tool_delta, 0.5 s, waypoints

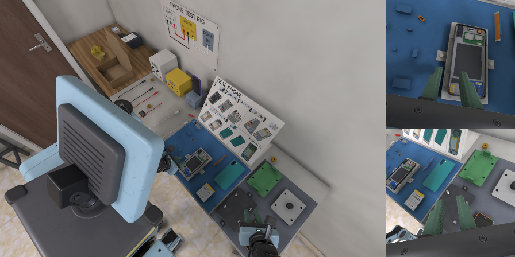R 171 736 90, 6 71 70, 100 0 -9, 22. L -109 891 360, 51 77 39, 61 -1 -79, 30. Base. Camera 945, -5 85 53, 100 5 0

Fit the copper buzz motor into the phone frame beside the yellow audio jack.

R500500500 L588415583466509538500 B500500500
